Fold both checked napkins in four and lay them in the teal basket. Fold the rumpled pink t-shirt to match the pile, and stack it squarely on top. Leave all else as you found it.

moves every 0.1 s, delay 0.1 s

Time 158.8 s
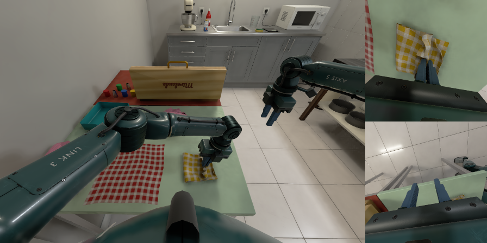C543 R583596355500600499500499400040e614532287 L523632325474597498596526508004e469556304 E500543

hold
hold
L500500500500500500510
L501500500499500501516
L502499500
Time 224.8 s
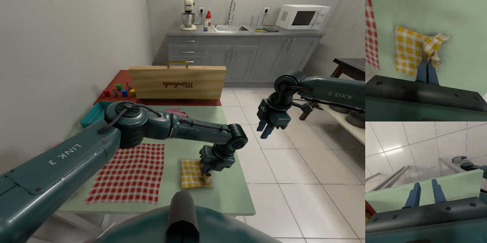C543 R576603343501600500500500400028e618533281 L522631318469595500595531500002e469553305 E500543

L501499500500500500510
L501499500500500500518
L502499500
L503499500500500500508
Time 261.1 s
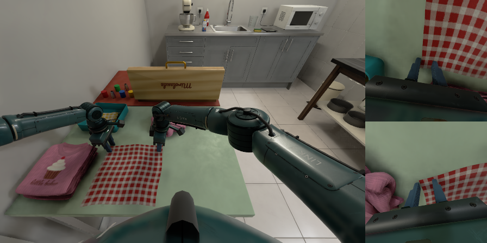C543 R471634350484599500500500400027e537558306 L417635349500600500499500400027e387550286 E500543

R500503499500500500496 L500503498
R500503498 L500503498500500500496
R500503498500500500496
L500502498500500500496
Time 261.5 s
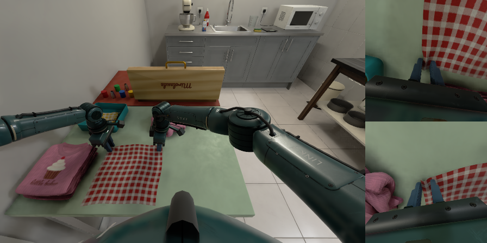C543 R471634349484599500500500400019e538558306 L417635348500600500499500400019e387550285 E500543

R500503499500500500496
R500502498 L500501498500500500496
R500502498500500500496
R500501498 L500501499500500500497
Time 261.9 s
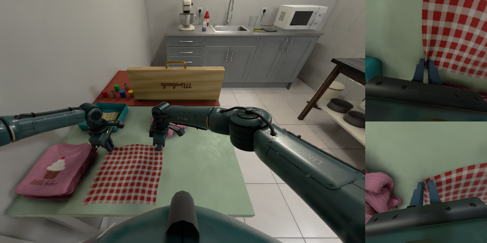C543 R471634348484599500501500400011e538558306 L417635347500600500499500400011e387550285 E500543

R500501499500500500497 L500500499
L500500499500500500497
R500501500500500500497
hold
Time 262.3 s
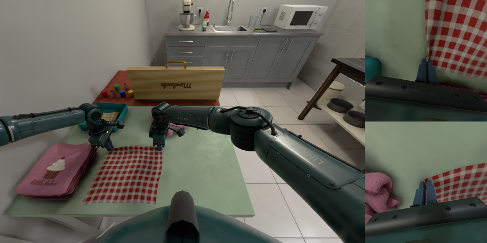C543 R471634348484599500501500400002e539557306 L417635347500600500499500400002e386550285 E500543

hold
hold
R500488491500500498500 L500488492
R500475483500500497505 L500475484
R501468480501500496500 L501468481
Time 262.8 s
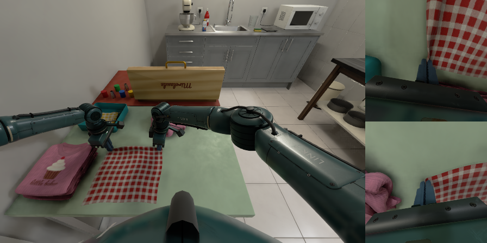C543 R471633346485599499501500400002e540556307 L417633345500600500499500400002e385549283 E500543

R501469480500500495500 L501469481500499500500
R501470482499500495500 L502470483e487485484
R501469483499500496500 L502470484e490486487
R501470485500500496500 L503471486e492488489
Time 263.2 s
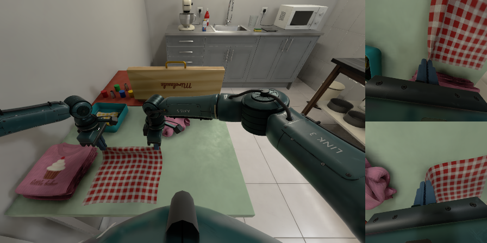C543 R472620338492600500500500400002e544547309 L417620338500600501500501400002e379543276 E500543

R501471487500500496500e501476501 L503471488
R502471490500500496500 L503471490500499499500
R503470492500500496500 L504470492
R505469494 L506470495
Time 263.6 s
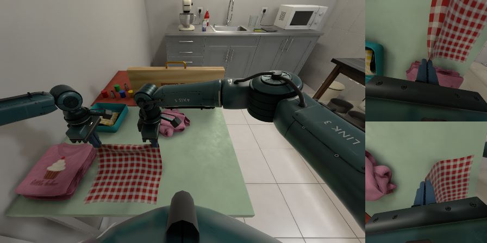C543 R473607333497600500500500400002e545537310 L419608332500600501500501400002e376539271 E500543

R507469496 L508469496
R511466497 L511467497
R514465497 L514465497
R517464497 L518465497
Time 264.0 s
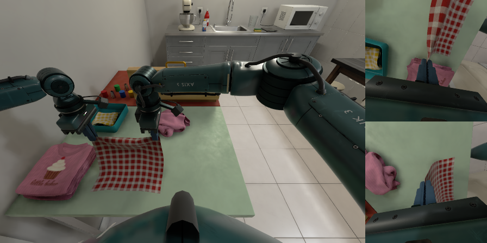C543 R476594330500600500500500400002e549529310 L422594330501600501501501400002e375535270 E500543

R520467497 L520466497
R522470498500499499500 L521469498e509486512
R522474498 L522474499e510484512
R522479499 L522480499e511488513
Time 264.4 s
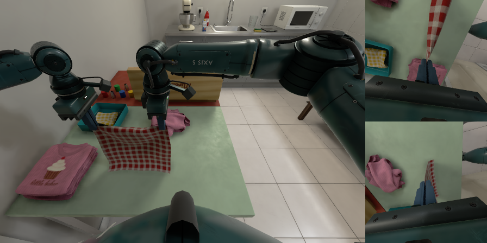C543 R484580329500600500500500400002e557521309 L430580329500600501501501400002e378530274 E500543

R523485500 L522485500
R524490503 L524490503
R525495507 L526495507
R528497512 L529497512
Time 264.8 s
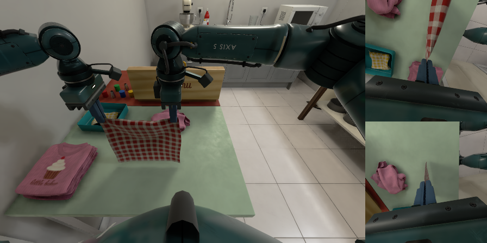C543 R493572329500600500501500400002e566518308 L439572329500600500501500400002e382526280 E500543

R531497515 L530497516
R533498518 L532497519
R532498520 L531498520
R529499520 L529498520
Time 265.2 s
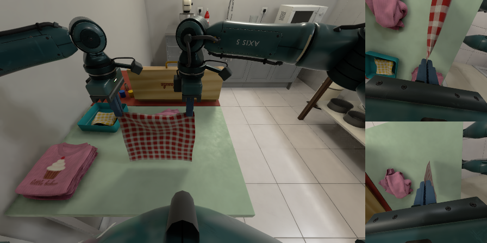C543 R506571335500600500501500400002e576518306 L452571336500600500501500400002e392524290 E500543

R526499518 L526499518e526493517
R521499513 L521499513e521495513
R516500508 L516500508e515498509
R511505502 L510505503
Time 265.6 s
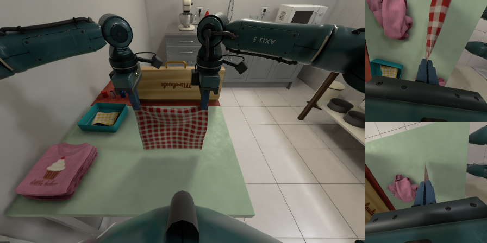C543 R517570343500600500501500400002e582519305 L463571343500600500500500400002e403523297 E500543

R507511497 L507511498
R505518493 L505518493
R504523490 L505523490
R503526488 L503526488
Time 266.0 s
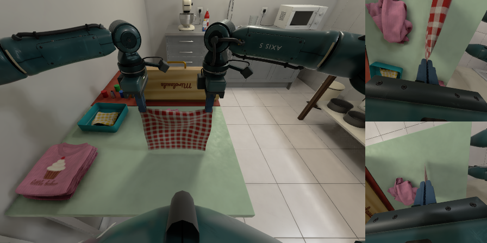C543 R521575342500600500501500400002e586522304 L467575342500600500500500400002e405524299 E500543

R502525487e508508498 L502526486
R500523485e507506498 L500523485
R500520484 L500520484
R500519482 L500519482
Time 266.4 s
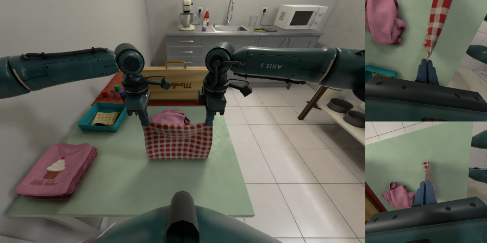C543 R522585337500600500501500400002e590525303 L468586337500600500501500400002e402529298 E500543

R500519479 L500519479
R500519477 L500518478
R499518475 L500518476e494505496
R499518473 L501518473e492504495
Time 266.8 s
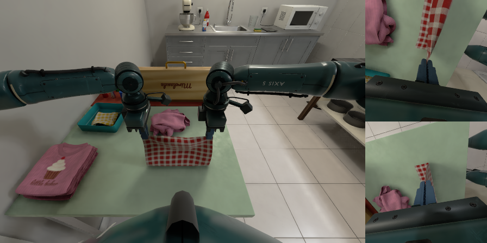C543 R522594328500600500501500400002e593529302 L468594328500600500501500400002e399533297 E500543

R500518471 L501518470e492506495
R500517469 L500517468e493507495
R500516467e505505498 L500517467
R500516464e503504499 L500516465
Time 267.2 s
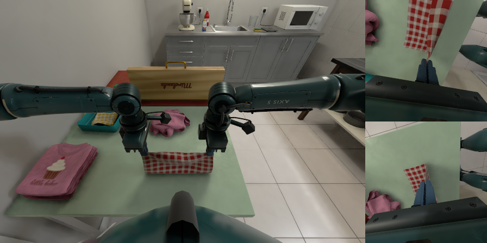C543 R522601316500600500501500400002e595531301 L468601316500600501501501400002e396535295 E500543

R499516463 L500516463
R499517461 L500517461
R499514462 L501515462
R500508476 L501509476
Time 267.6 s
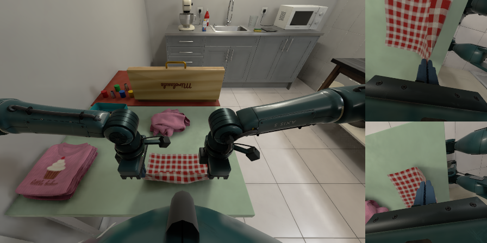C543 R522608300500600500501500400002e595535301 L468608300500600501501501400002e394539293 E500543

R500503492 L500503491
hold
R500500500
hold
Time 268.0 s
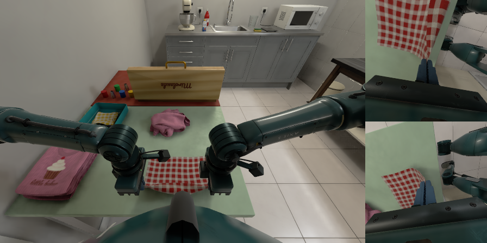C543 R522610294500600500501500400002e595536301 L468611294500600500501500400002e394540293 E500543

hold
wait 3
R500501507 L500500508
R500501514 L499501515
R500502518 L499502519
